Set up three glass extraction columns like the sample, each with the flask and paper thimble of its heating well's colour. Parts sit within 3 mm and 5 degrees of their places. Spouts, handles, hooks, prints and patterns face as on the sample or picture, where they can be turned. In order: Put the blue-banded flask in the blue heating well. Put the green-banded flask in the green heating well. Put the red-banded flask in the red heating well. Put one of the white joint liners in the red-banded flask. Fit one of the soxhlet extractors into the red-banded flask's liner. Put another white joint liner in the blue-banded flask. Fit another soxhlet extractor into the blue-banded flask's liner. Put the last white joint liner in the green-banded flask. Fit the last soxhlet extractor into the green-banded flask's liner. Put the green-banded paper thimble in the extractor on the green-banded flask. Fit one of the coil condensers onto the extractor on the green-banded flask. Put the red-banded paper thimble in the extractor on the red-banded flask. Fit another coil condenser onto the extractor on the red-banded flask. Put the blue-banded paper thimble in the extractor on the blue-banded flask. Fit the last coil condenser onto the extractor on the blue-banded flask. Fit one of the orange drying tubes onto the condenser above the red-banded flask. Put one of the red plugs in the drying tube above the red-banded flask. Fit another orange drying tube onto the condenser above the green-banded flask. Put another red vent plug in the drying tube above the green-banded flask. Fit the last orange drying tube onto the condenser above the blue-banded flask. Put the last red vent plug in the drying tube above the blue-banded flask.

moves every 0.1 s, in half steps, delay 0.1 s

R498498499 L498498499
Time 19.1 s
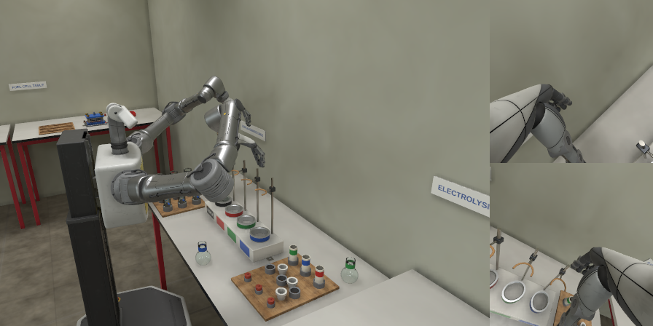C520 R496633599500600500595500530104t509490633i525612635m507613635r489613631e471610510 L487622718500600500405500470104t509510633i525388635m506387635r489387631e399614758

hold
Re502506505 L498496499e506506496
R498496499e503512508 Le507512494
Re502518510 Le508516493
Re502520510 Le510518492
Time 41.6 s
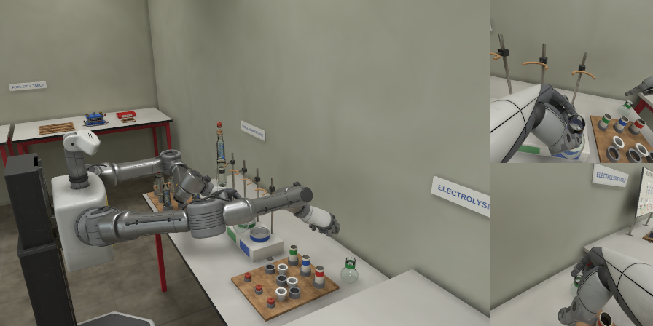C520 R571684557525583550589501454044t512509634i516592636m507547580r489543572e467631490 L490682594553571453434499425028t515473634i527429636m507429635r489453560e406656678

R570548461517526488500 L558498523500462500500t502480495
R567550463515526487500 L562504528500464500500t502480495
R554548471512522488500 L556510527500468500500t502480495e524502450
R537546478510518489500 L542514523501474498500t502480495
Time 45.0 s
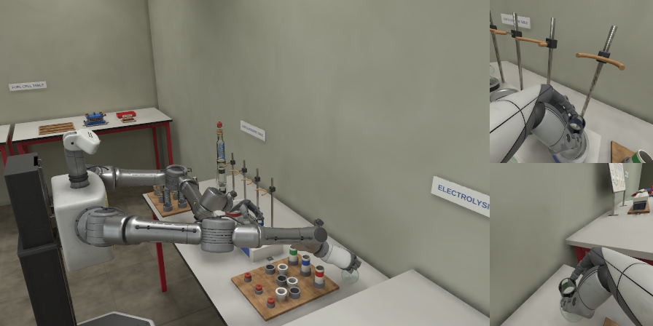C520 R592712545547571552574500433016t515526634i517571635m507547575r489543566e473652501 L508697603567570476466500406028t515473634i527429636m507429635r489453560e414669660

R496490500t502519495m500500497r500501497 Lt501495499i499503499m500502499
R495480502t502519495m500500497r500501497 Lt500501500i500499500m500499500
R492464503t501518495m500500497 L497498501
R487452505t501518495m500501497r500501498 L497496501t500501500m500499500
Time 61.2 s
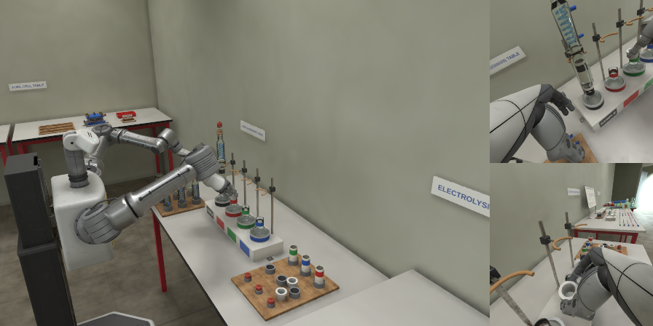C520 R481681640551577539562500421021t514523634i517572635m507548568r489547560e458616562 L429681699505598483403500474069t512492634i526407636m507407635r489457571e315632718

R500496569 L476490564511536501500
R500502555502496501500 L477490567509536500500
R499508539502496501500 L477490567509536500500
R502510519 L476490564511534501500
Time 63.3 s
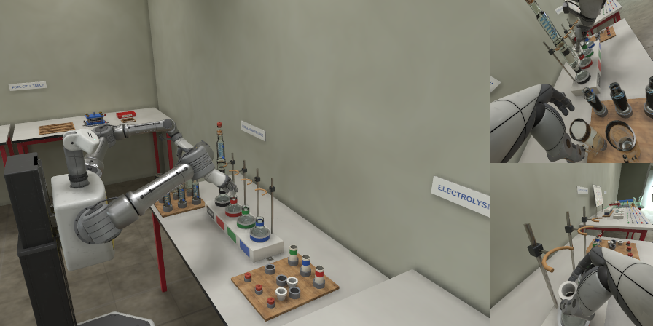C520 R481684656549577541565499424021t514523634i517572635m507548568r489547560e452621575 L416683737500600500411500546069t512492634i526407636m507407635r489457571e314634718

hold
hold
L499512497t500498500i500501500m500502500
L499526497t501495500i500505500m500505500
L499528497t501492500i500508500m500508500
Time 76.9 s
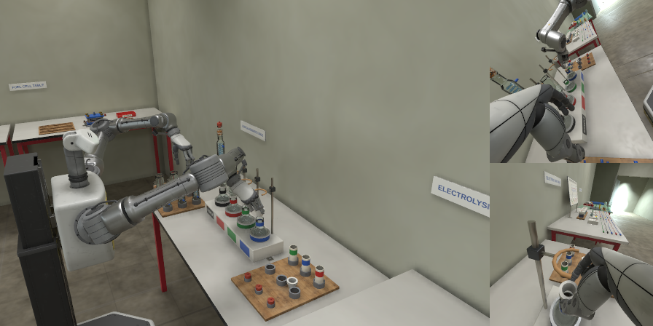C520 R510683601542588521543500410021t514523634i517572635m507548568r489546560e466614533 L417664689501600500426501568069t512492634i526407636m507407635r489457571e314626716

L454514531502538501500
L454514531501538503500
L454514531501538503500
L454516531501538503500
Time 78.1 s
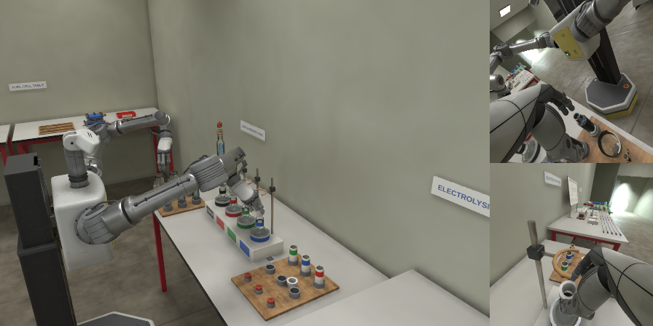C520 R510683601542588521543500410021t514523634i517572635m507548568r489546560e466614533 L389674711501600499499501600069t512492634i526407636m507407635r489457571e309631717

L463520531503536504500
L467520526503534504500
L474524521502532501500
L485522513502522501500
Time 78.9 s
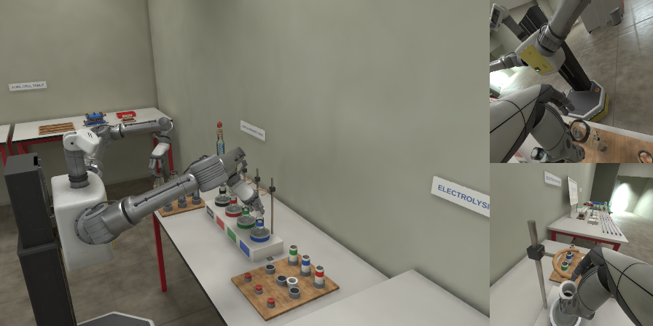C520 R510683601542588521543500410021t514523634i517572635m507548568r489546560e466614533 L380683719500600500533500594069t512492634i526407636m507407635r489457571e311633717

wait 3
R499500497
R500500496 L501496494
R501500494
hold
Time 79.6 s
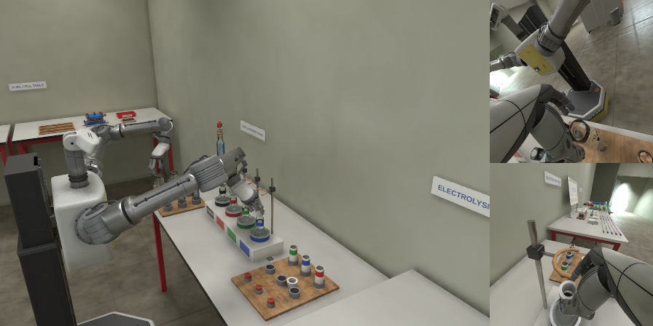C520 R510683601542588521543500410021t514523634i517572635m507548568r489546560e466614533 L380683719500600500534500594069t512492634i526407636m507407635r489457571e311633717

hold
L499498497
L499500497t500498500i500501500m500501500
R497500501498500499500 L501510498t501495500i500504500m500505500
R496504503 L500522500t501492500i500508500m500508500
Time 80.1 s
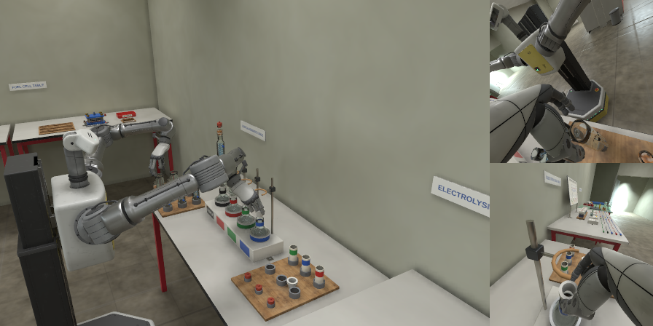C520 R510683600542588520543500410021t514523634i517572635m507548568r489546560e466614533 L381683718500600500534500594068t512491634i526407636m507407635r489457571e311633717

R497508501 L500526500t502490500i500510500m500510500
R499512497 L499520497t502489500i500511500m500511500
R499516497 L499510497t502490500i500511500m500511500
R499520497 Lt501491500i500511500m500511500
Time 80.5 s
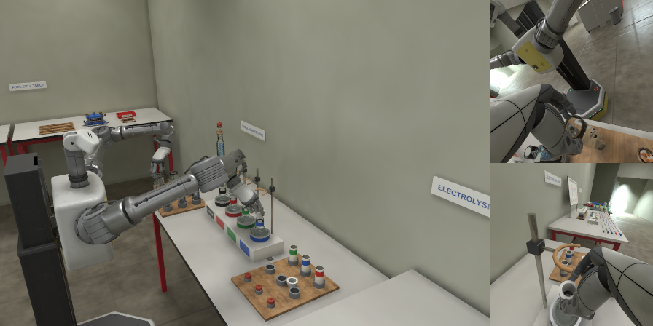C520 R510685601543588520543499410021t514523634i517572635m507548568r489546560e466615534 L381689719500600500534500594043t514479634i526420636m507420635r489457571e311635718

R499522497 Lt500502500i500506500m500500499
R499522497 Lt500493499i499503499m500503499r500500499
R499520497 Lt502481496i499506498m500507497r500500497
R499516497 Lt502475494i498509497m500511497
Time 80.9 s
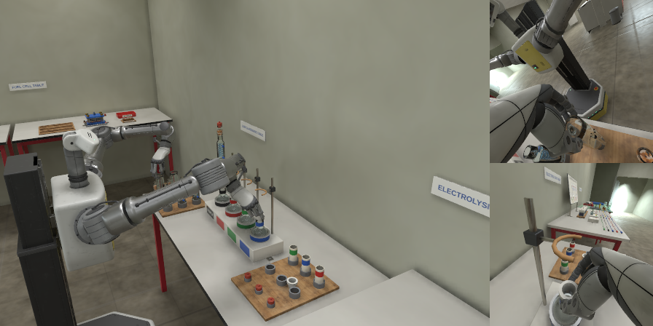C520 R510690601543588520543499410021t514523634i517572635m507548568r489546560e467618535 L381689719500600500534500594038t514478634i526424636m507423635r489457571e311635718

R499510497 Lt501482496i499508498m500509497r500500497
Lt501481496i499511498m500511497r500500497
Lt501480496r500500497
Lt502479495m499512496r500500497
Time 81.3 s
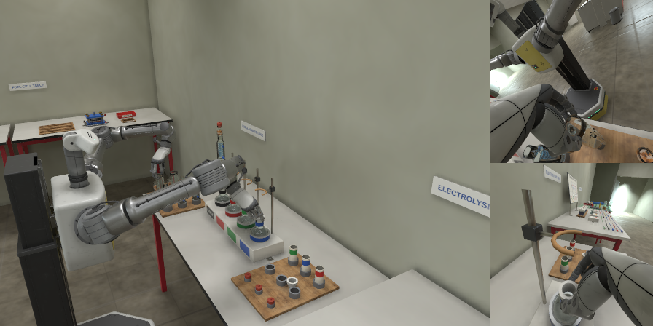C520 R510691601543588520543499410021t514523634i517572635m507548568r489546560e468619535 L381689719500600500534500594036t514477634i526425636m507424635r489457566e311635718

Lt502478494i498511497r500499497
Lt502478494r500499497
Rt503516497i501486497 L499496497t502477494r500499497
Rt501506499i500495499 L499486497t502477494i498512497m500512496r500499498
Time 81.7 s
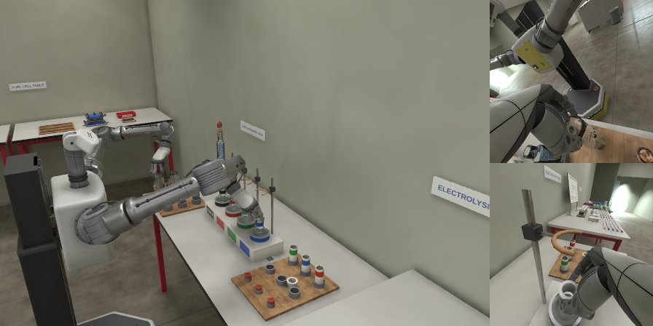C520 R510691601543588520543499410021t514523634i517572635m507548568r489546560e468619535 L381689719500600500534500594036t514477634i526425635m506424635r489456563e311635718

Rt500499500i501500500 L499474497t502476494
R499498497i501500500 L499460497t502476494r500498499
Rt500499500i501500500 L500446496498498499500t502474493i498513497m500513496
R501490498t500499500i500501500 L503430493498492499500t502473492i498514496m500514495
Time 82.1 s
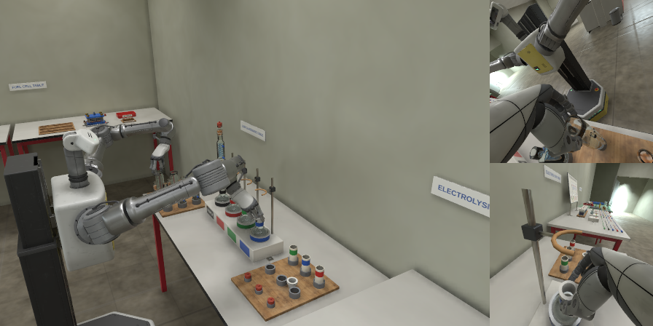C520 R510691601543588520543499410024t514521634i517574636m507548568r489546560e468619535 L381683719500600500533500594036t514477634i526425635m506424635r489454561e311634718

R498482499t500498500i500502500 L510418489500486500500t502473492
R499472497t499494500i499508500m500499503r500499503 L522412477502478501500t502473492e517478497
R498466495500502500500t499492500i500511500m500499506r500499506 L536410466500472500500t502473492e524474496
R491466482501508498500t499491500i500512500m500500506r500499506 L546414455500468500500t502473493
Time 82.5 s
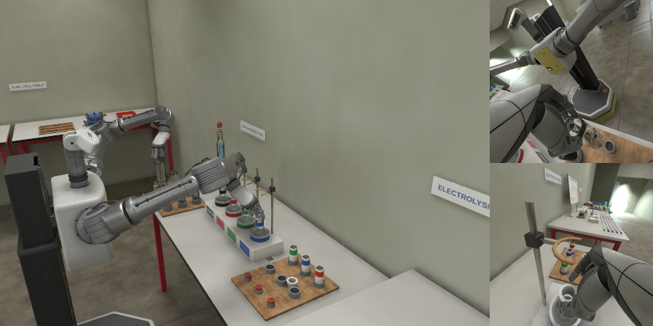C520 R510687601543588520543499410030t513517634i517580636m507548570r489545562e467617535 L384665716500600500521500598036t514477634i526425635m507424635r489453560e312630717

R481472466502512496500t499493500i500509500m500500507r500499506 L554422448500466500500t502473493
R474480448502518496500t499497500m500500506r500499505 L561432443500466500500t502473492
R473486432502522496500r500499504e493478468 L563438437498466499500t502473492
R478496421503524495500t500501500e490472466 L567448435498470499500t502473492
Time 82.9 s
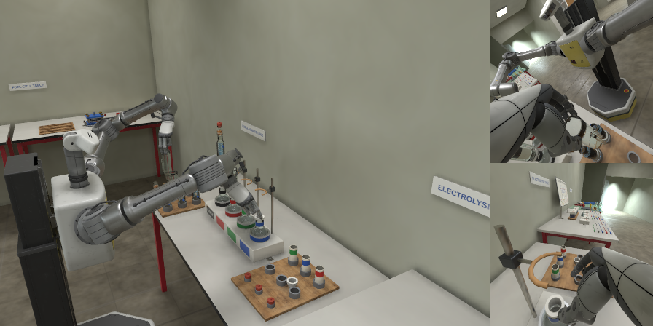C520 R506682592547587516533500406043t512510634i517591636m507547579r489544570e466613530 L397649705499600500495500600036t514477634i526425635m507424635r489453560e319625716

R485506415501526494500m500500501e491476469 L569454431501472498500t502473493
R502520417500528496500e494486475 L572462428501474498500t502473493
R516528421500530496500e502504477 L573468426499476497500t502473492
R527536426500528496500e509520476 L572474424499478497500t502473492
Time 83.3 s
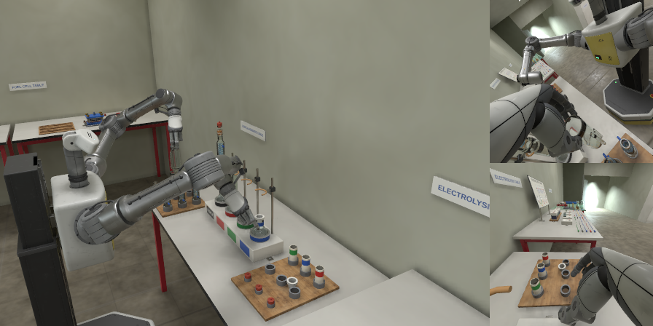C520 R505684575553585507514500401042t512511634i517591636m507547580r489544571e464608522 L412640690499600500475500597036t514477634i526425635m507425635r489453560e328621715

R532540429499526497500e513528477 L571476421501478498500t502473492
R530538428500526496500 L570478420501478498500t502473493
R525538425500526496500 L569480418499478497500t502473493
R520534425500528496500 L567482417499478497500t502473493e560478478
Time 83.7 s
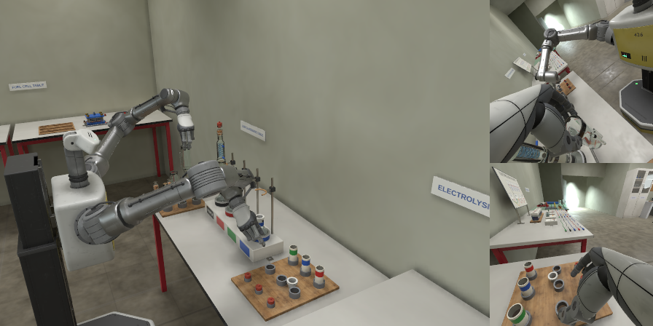C520 R512694557556583495491500400042t512511634i517591636m507547580r489544571e466614514 L430634671499600500457500590036t514477634i526425635m507425635r489453560e344616711

R518532426500528496500 L563482415501478498500t502473492e555472473
R517532433498528495500 L560482413501476498500t502472492e556472471
R522528440498528495500 L558480412499474497500t502472493i498513497e555472469
R529528454498528495500 L558478412499472497500t502472493e553470463
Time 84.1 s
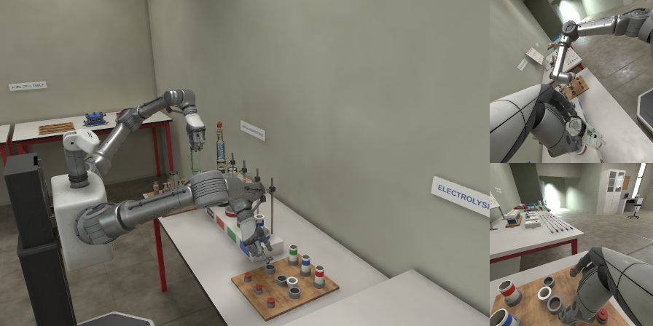C520 R516700543557581484473500404042t512511634i517591636m507547580r489544571e468618510 L442630655499600500443499582036t514477634i526425635m507425635r489453560e353611707

R534526466498530495500 L556478412499472497500t502472492e554466457
R543524476497530496500 L557476414501472498500t502473492e555464451
R547524485497528496500 L560474418501472498500t502473492e558464444
R548526492498528495500 L565474420499472497500t502473492e561466438
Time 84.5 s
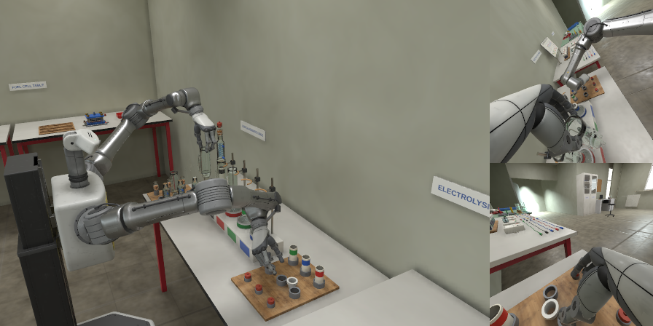C520 R525706535554579470452499412042t512511634i517591636m507547580r489544571e471625512 L455625636499600500427499568036t514477634i526425636m507424635r489453560e364603697

R548526497498526495500 L570474425499474497500t502473492e562468430
R539528501500522496500 L575472432502476496500t502473492
R527528504499518497500 L579472438502478496500t502473492
R514522502499510497500 L583474442501482498500t501473492i498514496
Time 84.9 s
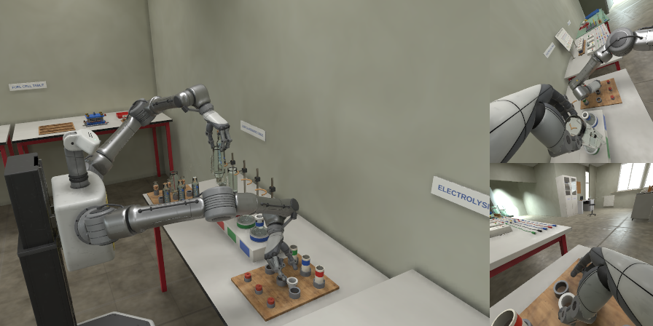C520 R535713534548577459436500423042t512511634i517591636m507547580r489544571e474636522 L471619620499600500415499553035t514476634i526425636m507424635r489453560e377595682

R504516502499504497500 L587478449501484498500t501473492
L591482453502484496500t501473492e570502396
L593486458502486496500t501473492e569510384
L594498461502488496500t501473492e571526375
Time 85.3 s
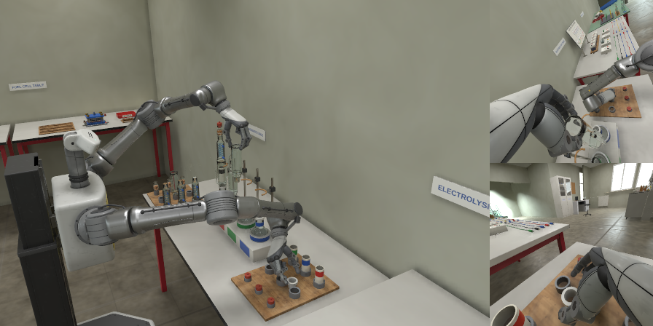C520 R536716534548577457433500426042t512511634i517591636m507547580r489544571e474641526 L491615608499600500409499542035t514477634i526425635m507425635r489453560e392593661

R497498501 L592512466502488496500t501473492e570542365
L574534476501490498500t501473492e553548395
L547550485501494498500t501473492e534544443
L523546498502496496500t501473492e519530489
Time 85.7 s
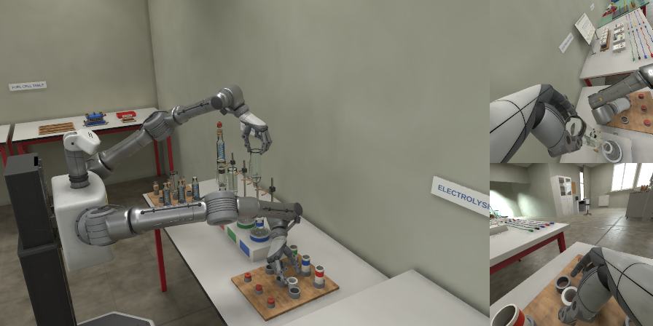C520 R536716534548577457433500426042t512511634i517591636m507547580r489544571e474641526 L508619601499600499406499535035t514477634i526425635m507425635r489453560e406599635

L505534504t501473492e507518512
L496516505t501473492
Lt501473492
Lt501473493
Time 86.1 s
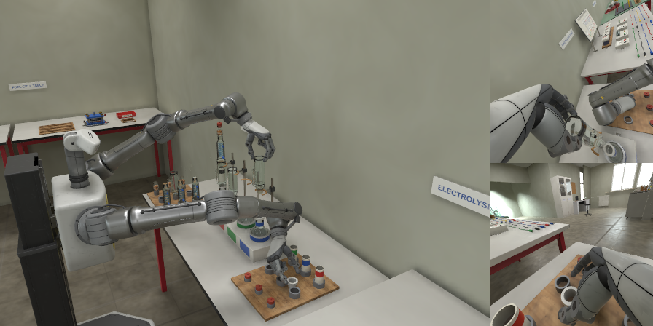C520 R536716535548577457433500426042t512511634i517591636m507547580r489544571e474641526 L511625601500600500406500534035t514477634i526425635m507425635r489453560e407602636

L496500500t501473493
Lt501473492
Lt501472492
L492498503t501472492
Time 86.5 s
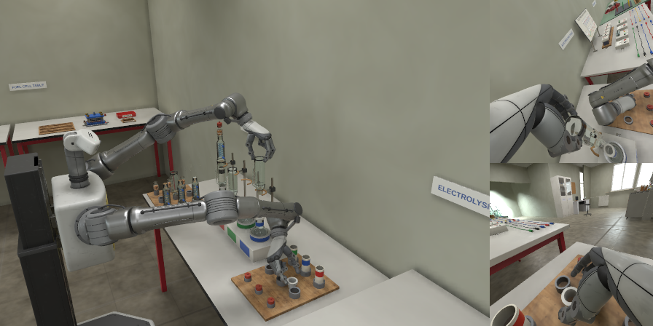C520 R536716535548577457433500426042t512511634i517591636m507547580r489544571e474641526 L511626601500600500406500534036t514477634i526425635m507425635r489453560e407602636

R495496502 L491498505t501473492
L491498505t501473492
R496496503 L492498503t501473492
Lt501473493
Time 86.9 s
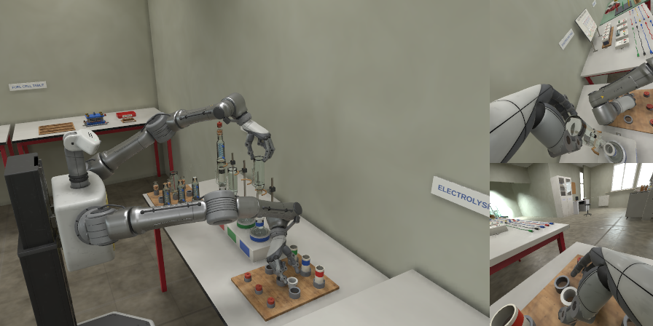C520 R536716535548577457433500426042t512511634i517591636m507547580r489544571e474641526 L510626601500600500406500534036t514477634i526425635m507425635r489453560e407602638

Lt501473493
Rt500498500i500502500 Lt501473492
R498504499t500501500i499498500 L495502502499496502500t501472492
R497516496t501505500i500494500 L495510502497492501500t501472492
R497522496t502509500i500491500 L497524501497492501500t501473492
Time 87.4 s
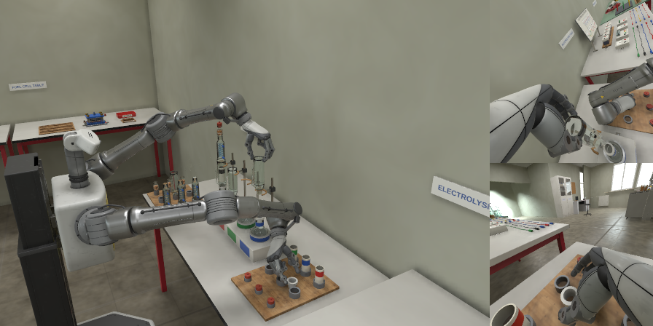C520 R536717535548577457433500426042t512510634i516590636m507547580r489544571e474642526 L510626601499600500405499532036t514477634i526425635m507425635r489453560e407602639

R498518499t501509500i500490499 L497538501t501473492
R497510501t501508500i500490499 L497554501t501473492
Rt501507500i500489500 L495566502t501473492
Rt501507500i500496500 L495570502t501473492e507524528
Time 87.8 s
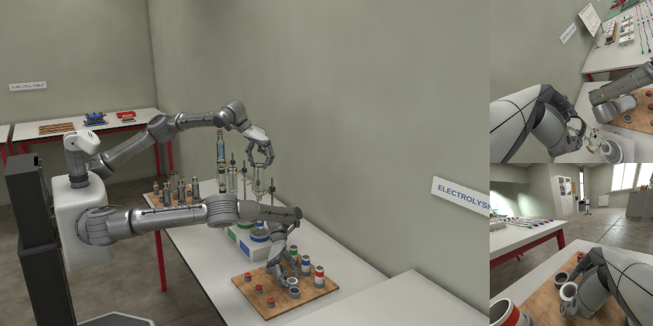C520 R536721534548577457433500426025t514521634i516577635m507547580r489544571e475644526 L510637601499600499404499529035t514477634i526425635m507425635r489453560e407606646

Ri500501500 L496564500t501473493e506522520
Rt500504499i501493499m500500499 L496552500t501473493e508522515
Rt500510497i502484496m500500496r500500497 L495540502t501473492e508520511
Rt501515496i503479494 L496528500t501472492e506516505
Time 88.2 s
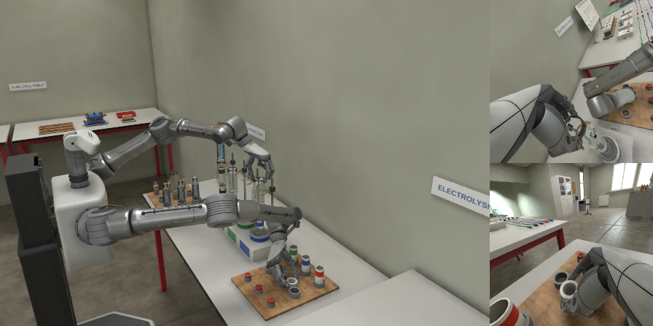C520 R536721534548577457433500426021t514524634i517575636m507547579r489544571e475644526 L510650601499600499404499529036t514477634i526425635m507425635r489453560e407609650

Rt501517496i502483495m500500497r500500497 L497524501t501472492
Rt502520496i502483496m500500497r500500497 L497522501t501473492
Rt501519496m500500497r500500497 L496522500t501473493m500513496
Rt502519496m500500497r500501497 L496524500t501473493
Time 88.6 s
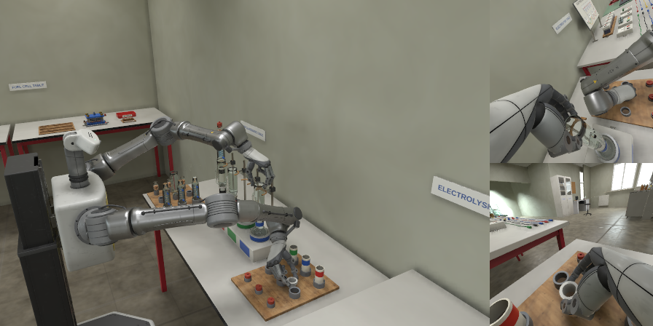C520 R536721534548577457433500426021t514523634i517573635m507547575r489544567e475644526 L510655601499600499404500529035t514477634i526425635m506425635r489453560e408610652

Rt501518496i502482495m500500497r500501497 L497522501t501472492
Rt501518496m500500497r500501497 L497516501t501472492
Rt501518496m500500497r500501497 Lt501472493
Rt501518496m500501497 Lt501473493
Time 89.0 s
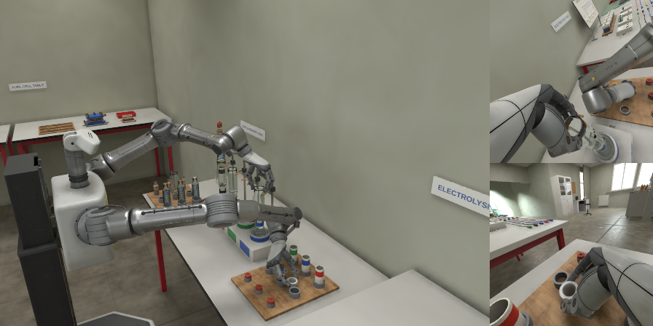C520 R536721534548577457433500426020t514524634i517573635m507547571r489545563e475644526 L510658601499600499404500529035t514477634i526425635m507425635r489453560e408611653

Rt501518496r500501498 L497506501t501473493
Rt501518496r500501499 Lt501472492
Rt501518496 Lt501472492
Rt501518496 Lt501474493i498512497
R497492501t501518496 Lt500487498i499506499m500506499
R497486501t501518496 L497504501t500501500i500501500m500501500
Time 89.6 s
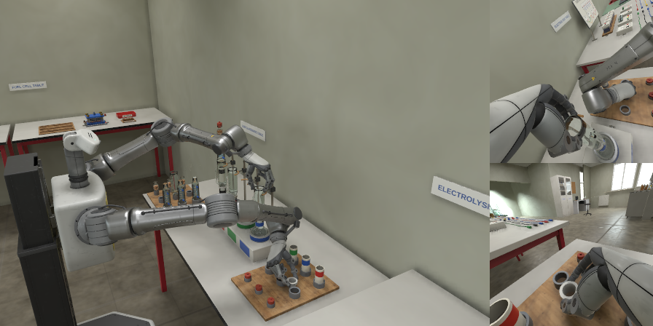C520 R536721534548577457433500426021t514524634i517573635m507548568r489546560e475644526 L510658601499600499404500529036t514477634i526425635m507425635r489453560e408612653

R498474499t501518496 L497502501i500499500m500499500
R498462499t501518496 L496500500
R495456502500498500500t501518496 L496492500t500499500i500499500m500499500
R487458498500492500500t501518496 L496480500t500501500i500498500m500498500
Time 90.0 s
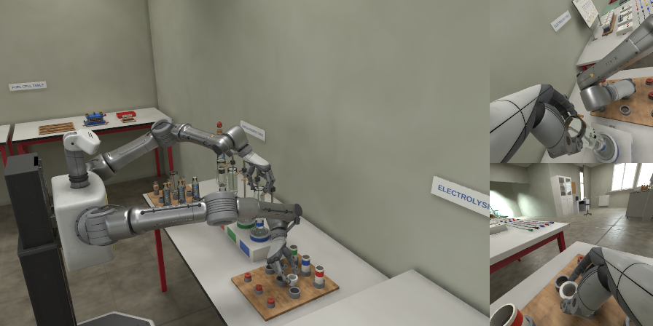C520 R536716534548577457433500426021t514524634i517573635m507548568r489546560e474641525 L510659601499600499404499529039t514479634i526424635m507423635r489453560e408612653

R477464498500484500500t501518496 L496462500t499504500i500494500m500494500r500501501
R461472499500478500500t501518496 L493444501500502500500t499508500i500491500m500491500r500502505
R448478502500476500500t501518496 L479440507501508498500t499509500i499489500m500490500r500503507e493478497
R440480504500474500500t501518496 L461450517501512498500t499509500i499489500m500490500r500502507
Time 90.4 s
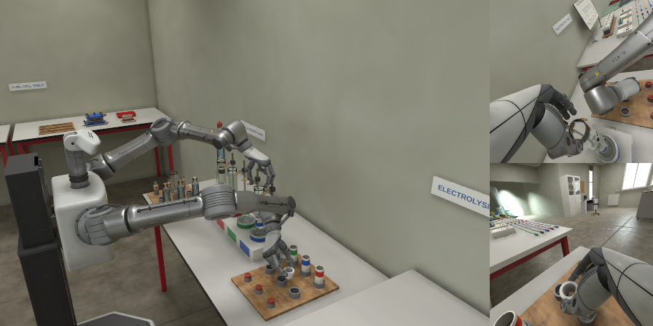C520 R531709534552577463442500419021t514524634i517573635m507548568r489546560e473632518 L510651601499600499405499530050t513483634i526418636m507417635r489454562e408609651

R436482509499472502500t501518496 L441470531500514500500m500493500r500501505
R436482513499472502500t501518496 L424494543500516500500r500500504
R437484521500472500500t501518496 L415514552500516500500
R435482529500472500500t501518496 L413526556500514500500e445504591
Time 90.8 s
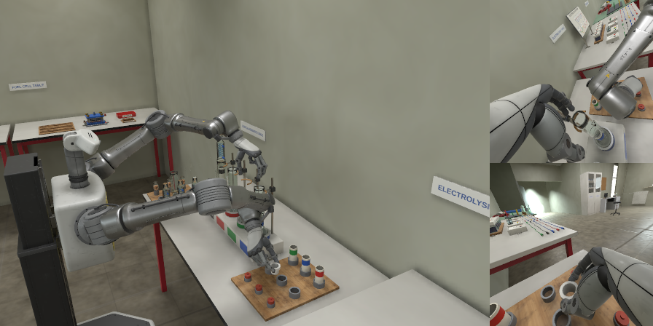C520 R517705537560576477463501407021t514524634i517573635m507548568r489546560e469622509 L496645609500600500409500541069t512492634i525407636m507407635r489456571e396604669

R439480539499472502500t501518496e492472512 L418530560499512502500e440506584
R442476552499474502500t501518496 L420530566499508502500
R446474561500476500500t501518496 L423530572499504502500
R453474566500476500500t502518496 L430526577
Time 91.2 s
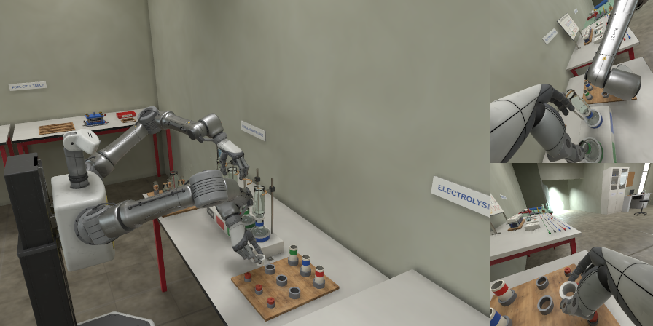C520 R506701545563577488482500402021t514524634i517573635m507548568r489546560e467617511 L481651620501600500412501548069t512492634i525407636m507407635r489456571e385605683

R458472569499478502500t502518496 L434522581e432516563
R462472570499480502500t502518496 L435520584e428514557
R462470570500480500500t502518496e486468562 L436518587502498501500
R463470571500480500500t502518496e478458565 L439516586502496501500
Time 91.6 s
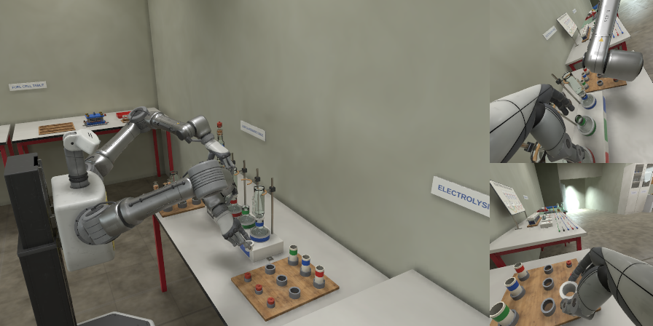C520 R496696561564577499499500400021t514524634i517573635m507548568r489546560e466612519 L467656637501600499412501548069t512492634i525407636m507407635r489456571e369608697

R467468573500478500500t502518496e479468557 L440514587499496502500
R472470573500478500500t502518496e486482549 L441516585499496502500
R478470574500478500500t502518496e487484545 L440518582
R484472574500478500500t502518496e485486544 L439520581501498503500
